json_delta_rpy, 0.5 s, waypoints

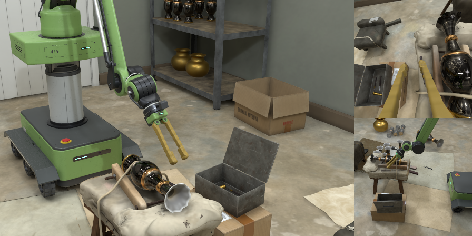R 930 44 413, 64 14 -76, 21 -98 -1, 34. Camera 1983 -653 1026, -78 51 -36, 55 84 1

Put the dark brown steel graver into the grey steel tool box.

{"arm": {"position": {"x": 7.8, "y": -20.3, "z": -5.2}, "rotation": {"roll": -0.3, "pitch": 0.6, "yaw": -5.5}}}
